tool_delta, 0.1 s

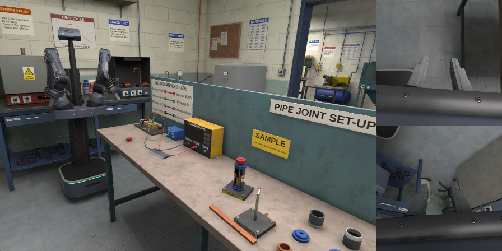R -1042 370 1744, -49 87 7, -12 1 -99, 34. L -626 367 2052, 42 86 28, 54 0 -84, 34. Base. Camera 1401, 1 28 96, 100 -3 0

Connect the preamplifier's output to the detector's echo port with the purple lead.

R501499499500500500500 L501500501500500500500 B500517500
